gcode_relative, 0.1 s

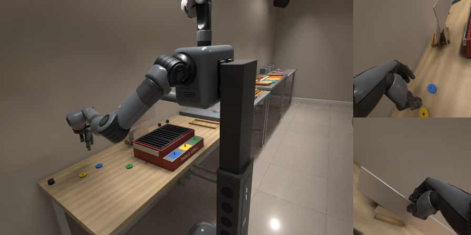R 613 -91 251, 11 0 -99, 99 3 11, 0, tips 16 39 123, 24 53 125, 6 54 123, -14 42 56. L 620 308 168, 0 0 -100, -81 59 0, 52, tips 17 -12 124, 27 -81 125, 6 -81 124, -13 -40 66. Base. Camera -381 810 656, 57 -75 -33, -81 -58 -6

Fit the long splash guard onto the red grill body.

T1 G91 G1 X-20.3 Y-0.2 Z-4.9
T2 G91 G1 X0.0 Y0.0 Z0.0 A0.0 B0.0 C0.0 S52.5
